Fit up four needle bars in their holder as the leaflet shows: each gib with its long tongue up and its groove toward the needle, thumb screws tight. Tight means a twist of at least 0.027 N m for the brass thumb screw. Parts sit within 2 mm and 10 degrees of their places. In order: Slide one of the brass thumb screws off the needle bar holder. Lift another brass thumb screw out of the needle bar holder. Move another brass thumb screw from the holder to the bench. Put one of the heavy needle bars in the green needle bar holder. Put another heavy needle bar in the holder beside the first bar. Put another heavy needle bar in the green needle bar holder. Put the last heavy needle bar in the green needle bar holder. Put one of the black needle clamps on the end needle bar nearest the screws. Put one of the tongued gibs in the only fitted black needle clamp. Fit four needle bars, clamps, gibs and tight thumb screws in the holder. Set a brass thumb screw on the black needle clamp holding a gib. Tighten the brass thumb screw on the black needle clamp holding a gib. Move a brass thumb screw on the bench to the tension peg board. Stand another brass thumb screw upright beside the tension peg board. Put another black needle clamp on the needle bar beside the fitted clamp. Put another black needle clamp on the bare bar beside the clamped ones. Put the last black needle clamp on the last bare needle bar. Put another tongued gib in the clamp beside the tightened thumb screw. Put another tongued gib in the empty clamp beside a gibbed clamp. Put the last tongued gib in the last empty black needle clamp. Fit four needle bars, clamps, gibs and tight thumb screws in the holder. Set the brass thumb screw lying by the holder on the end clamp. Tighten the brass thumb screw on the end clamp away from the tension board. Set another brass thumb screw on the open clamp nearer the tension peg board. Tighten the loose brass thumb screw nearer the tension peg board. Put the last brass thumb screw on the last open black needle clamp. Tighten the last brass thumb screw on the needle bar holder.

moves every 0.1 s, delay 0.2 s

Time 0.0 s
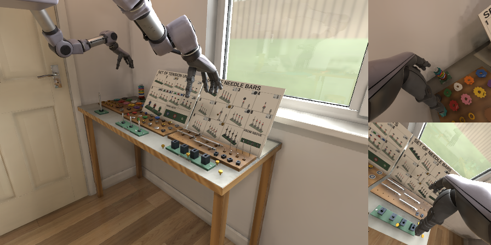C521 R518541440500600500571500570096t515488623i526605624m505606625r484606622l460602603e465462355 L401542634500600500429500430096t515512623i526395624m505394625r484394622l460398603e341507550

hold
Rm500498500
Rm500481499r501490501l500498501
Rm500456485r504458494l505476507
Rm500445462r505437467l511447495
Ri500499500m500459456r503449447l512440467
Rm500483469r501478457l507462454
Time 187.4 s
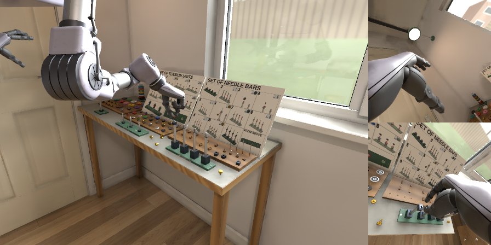C521 R495567453506600503591493542000t515535624i521557626m505543574r489540566l473538559e447517362 L340510483528537589475592469096t515512623i526395624m505394625r484394622l460398603e308493358

Rt506481502
Rt505476502i499491496m500496499r500499496l500499497
Rt507477500i500495497m500497500r500499497l500499497
Rt508481499i500496498m500498501r500499497
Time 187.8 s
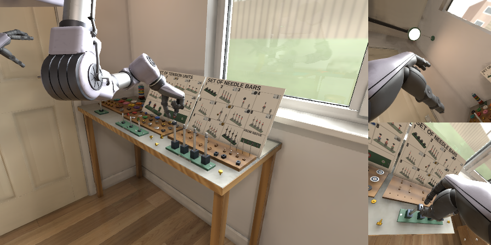C521 R495567453506600503591493542008t520522626i521549623m505540573r489539562l473537557e447517362 L340510483528537589475592469096t515512623i526395624m505394625r484394622l460398603e308493358

Rt509485498i500497497m500498502
Rt509489498i500497498
Rt509491497i500498498m500499502
Rt509491497i500497498m500499502
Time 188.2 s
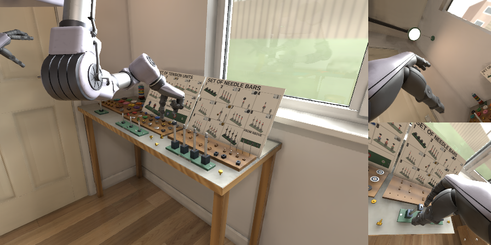C521 R495567453506600503591493542027t530498625i520544619m505537575r489538559l473536554e447517362 L340510483528537589475592469096t515512623i526395624m505394625r484394622l460398603e308493358

Rt509492496m500499502
Rt510495497i500498498m500499502
Rt510498497m500499502
Rt510500497i500500499m500499502
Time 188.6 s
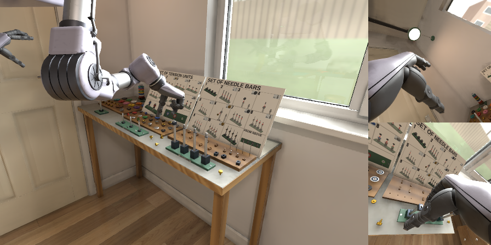C521 R495567453506600503591493542036t541487621i520541617m505536577r489538559l473536554e447517362 L340510483528537589475592469096t515512623i526395624m505394625r484394622l460398603e308493358

Rt510500497i500498498m500499502
Rt510500497i500498498m500499502
Rt510500497i500498498m500499502
Rt509501496i500499498m500499502
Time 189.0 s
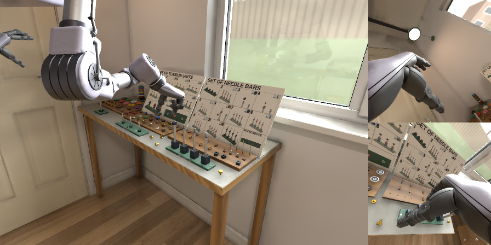C521 R495567453506600503591493542035t555487617i520539615m505534580r489538559l473536554e447517362 L340510483528537589475592469096t515512623i526395624m505394625r484394622l460398603e308493358

Rt509502496i500499498
Rt509502496i500499498
Rt509501496i500498498
Rt509502496i500498498
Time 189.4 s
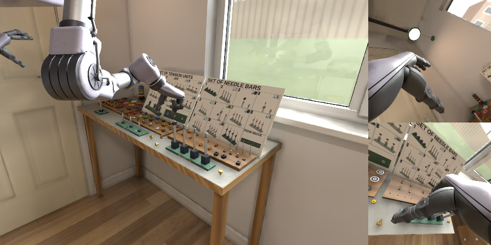C521 R495567453506600503591493542032t566488612i520537612m505533582r489538559l473536554e447517362 L340510483528537589475592469096t515512623i526395624m505394625r484394622l460398603e308493358

Rt509501495i500498498
Rt508502495i500499498
Rt508501494i500499498
Rt508502494
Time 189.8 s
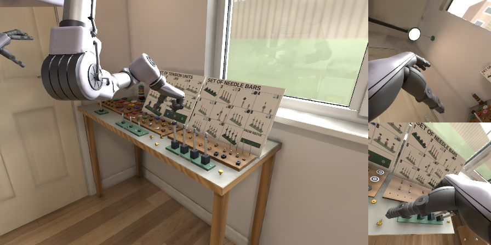C521 R495567453506600503591493542029t578490606i520535610m505533582r489538559l473536554e447517362 L340510483528537589475592469096t515512623i526395624m505394625r484394622l460398603e308493358

Rt508502494i500500498
Rt508503494i500499498
Rt508503494i500499498
Rt507503494i500499498
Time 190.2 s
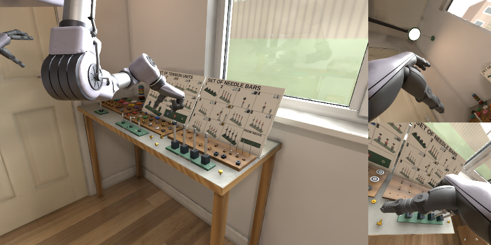C521 R495567453506600503591493542027t588492599i520534607m505533582r489538559l473536554e447517362 L340510483528537589475592469096t515512623i526395624m505394625r484394622l460398603e308493358

Rt507503493i500499497
Rt507502493
Rt507502493i500499498
Rt506503493i500499498
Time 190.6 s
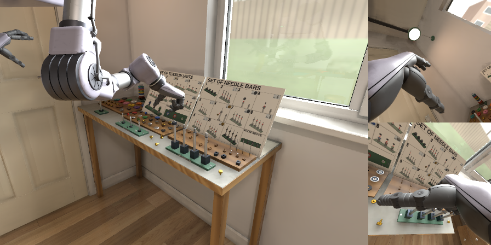C521 R495567453506600503591493542022t598496591i520533604m505533582r489538559l473536554e447517362 L340510483528537589475592469096t515512623i526395624m505394625r484394622l460398603e308493358

Rt506504493i500499498
Rt506503493i500500498
Rt506503492i500500498
Rt505503492i500500498
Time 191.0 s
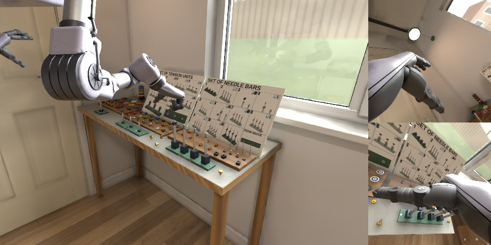C521 R495567453506600503591493542018t606500581i520532601m505533582r489538559l473536554e447517362 L340510483528537589475592469096t515512623i526395624m505394625r484394622l460398603e308493358

Rt505504492i500499497
R501500500t505504492
R504498505500499500500t505504492i500499497
R510496511t504504492
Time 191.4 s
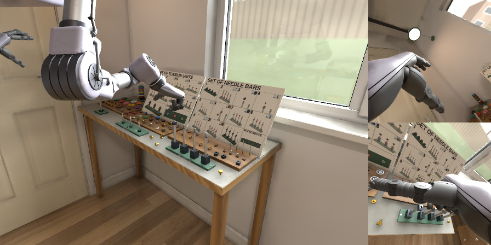C521 R495567453506600503591493542013t612504571i520531598m505533582r489538559l473536554e447517362 L340510483528537589475592469096t515512623i526395624m505394625r484394622l460398603e308493358

R521494518499498500500t504504492i500500498
R532492522499496501500t504504492i500500498
R546492521499494501500t503504492i500500498
R556494517499493501500t503504491i500500497
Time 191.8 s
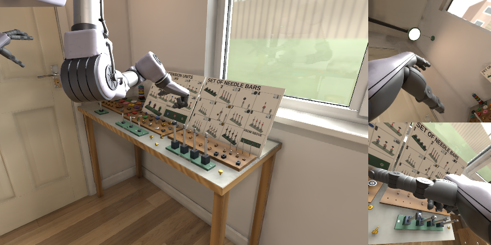C521 R501565458506600502590494544008t618509561i520531595m505533582r489538559l473536554e455519365 L339510483528537589475592469096t515512623i526395624m505394625r484394622l460398603e308493358

R561498508499493501500t503504491
R564501501500492501500t502504491i500500497
R564505492500492501500t502505491
R563509487500493501500t501504493i500500497
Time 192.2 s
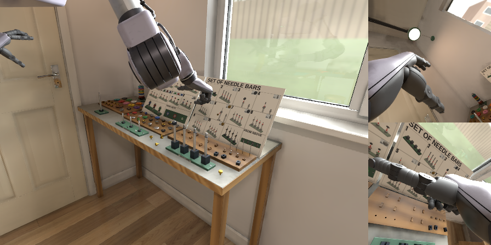C521 R524564464504600502585496553003t622514549i520531592m505533582r489538559l473536554e488510368 L340510483528537589475592469096t515512623i526395624m505394625r484394622l460398603e307493358

R559514482499493501500
R557519476499493501500i500500498
R550525470500493501500t500501500
R543530466500493501500
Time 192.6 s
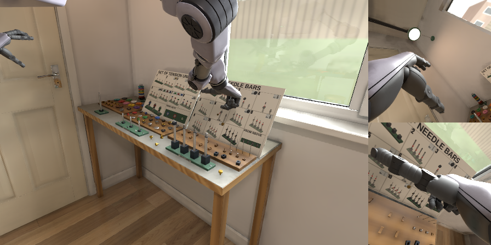C521 R550568457502600501579498562000t623519542i520531589m505533582r489538559l473536554e515486369 L340510483528537589475592469096t515512623i526395624m505394625r484394622l460398603e307493358

R532536465500494501500
R522538467500495500500t500499500
R512536472500497500500
R506531479
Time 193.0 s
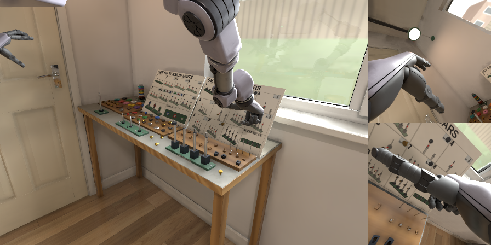C521 R566581443500600501573500569000t623520542i520531588m505533582r489538559l473536554e515485368 L340510483528537589475592469096t515512623i526395624m505394625r484394622l460398603e308493358

R502522489
R500513496
R500506499
hold
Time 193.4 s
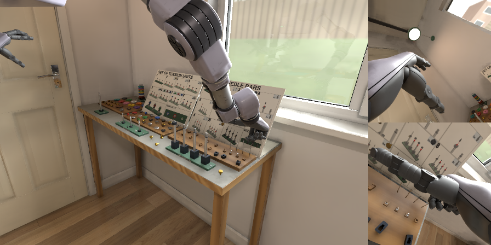C521 R568592436500600501571500570000t623519542i520531588m505533582r489538559l473536554e508494369 L340510483528537589475592469096t515512623i526395624m505394625r484394622l460398603e308493358

hold
hold
R501502500
R501503500
R501505500
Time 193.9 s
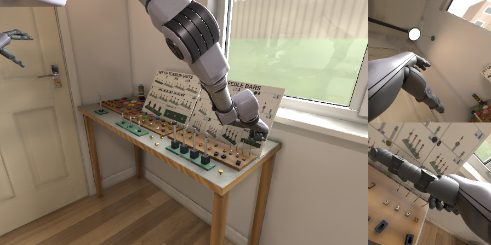C521 R568593436500600500571500570000t623519542i520531588m505533582r489538559l473536554e507496370 L340510483528537589475592469096t515512623i526395624m505394625r484394622l460398603e308493358

R501507500
R500509500
R500510500
R500510500
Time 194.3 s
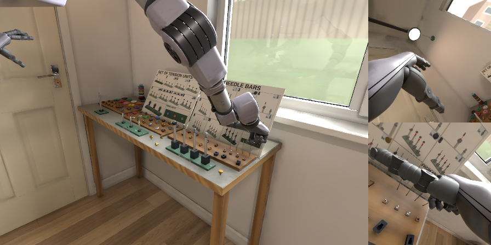C521 R569596436500600500571500570000t623519542i520531588m505533582r489538559l473536554e506498372 L340510483528537589475592469096t515512623i526395624m505394625r484394622l460398603e308493358

R501509500
R500508500
R500506500
R500503500
